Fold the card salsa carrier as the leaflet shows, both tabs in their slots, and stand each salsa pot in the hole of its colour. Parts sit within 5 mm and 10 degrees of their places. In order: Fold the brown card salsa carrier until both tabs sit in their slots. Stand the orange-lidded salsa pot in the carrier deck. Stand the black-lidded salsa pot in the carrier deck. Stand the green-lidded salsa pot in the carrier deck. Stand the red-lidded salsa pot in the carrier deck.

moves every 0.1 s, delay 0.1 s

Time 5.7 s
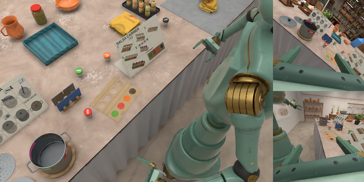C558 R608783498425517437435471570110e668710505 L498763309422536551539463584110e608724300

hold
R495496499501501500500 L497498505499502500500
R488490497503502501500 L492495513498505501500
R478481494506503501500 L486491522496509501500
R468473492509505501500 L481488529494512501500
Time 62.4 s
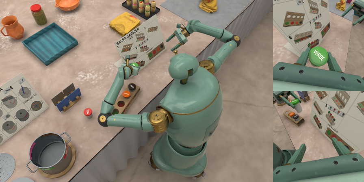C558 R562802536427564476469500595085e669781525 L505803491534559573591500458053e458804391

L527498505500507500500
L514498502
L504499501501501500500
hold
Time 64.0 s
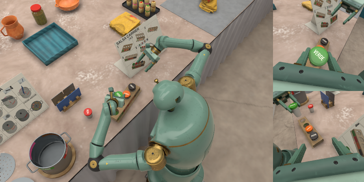C558 R508802483438564456442500582085e618781506 L475802428518559579598500478053e451804328

B491541545
B494531534
B497519521
hold
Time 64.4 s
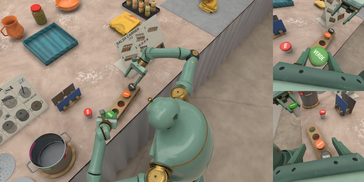C558 R491802457444565449432500574085e594781492 L465802397508558581600501490053e454804292

hold
hold
hold
L501502507
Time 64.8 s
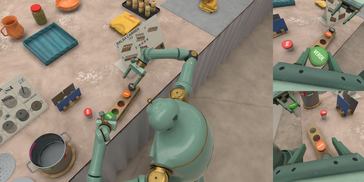C558 R490802456444564448432500573085e592781490 L465802397507559581600501491053e454804288

L503505518
L504509528500501500500
L505512535
L505514540500501500500
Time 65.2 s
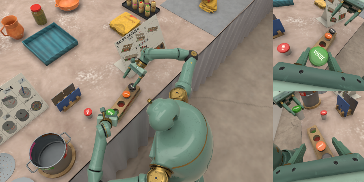C558 R490802456444564448432500573085e592781490 L466805406508559580599500490053e454804295

L505516541
L505521533
L504526523501501501500
L502524512
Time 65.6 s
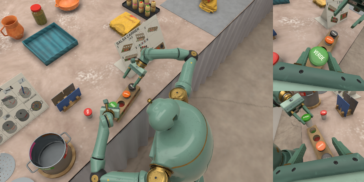C558 R490802456444564448432500573085e592781490 L468814422509559580599500489053e455807310

L501518503500500500500
L501510499
L500503499
hold
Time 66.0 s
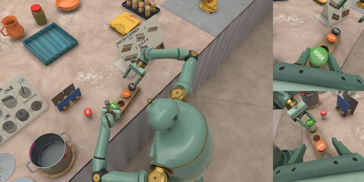C558 R490802456444564448432500573085e592781490 L468821424509559580599501488053e456812311

hold
L502508499
L502516499
L502521499
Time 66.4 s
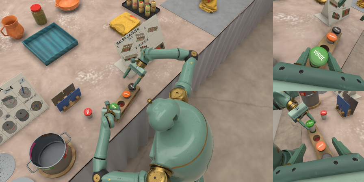C558 R490802456444564448432500573085e592781490 L469823424509559580599501488053e457813311

L501522499
L501519500
L500514500500500500510
L501507499500500500507
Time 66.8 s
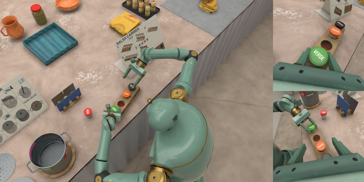C558 R490802456444564448432500573085e592781490 L469832424509559580599500488056e459818310

L501503499
hold
hold
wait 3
L500490497
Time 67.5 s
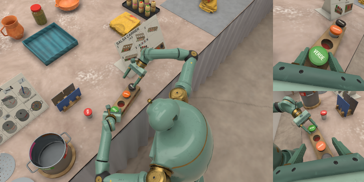C558 R490802456444564448432500573085e592781490 L469833423509559580599500488060e459820309

L498481495500500500503
L490476492500497500500
L480476491499494500507
L466482489498489500500
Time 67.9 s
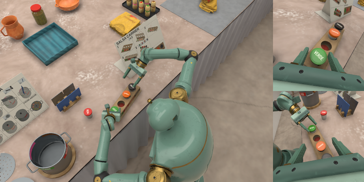C558 R490802456444564448432500573085e592781490 L467827422508559580599500490063e458816308

L454488488498485500506
L448491488498484500500
L448492488498484499506
L450491488498484499500
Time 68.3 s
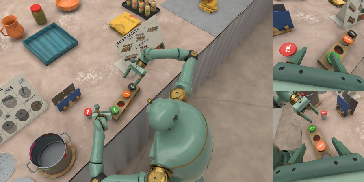C558 R490802456444564448432500573085e592781490 L449821417493561579600500509076e455810305

L454492488498485500503
L465494491498488500500
L476496494498492500500
L488497497499496501500
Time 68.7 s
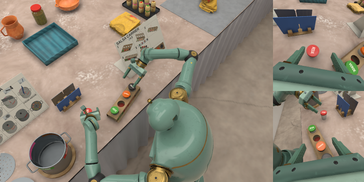C558 R490802456444564448432500573085e592781490 L429818413477564574595499530085e454805304

hold
hold
hold
L500507503
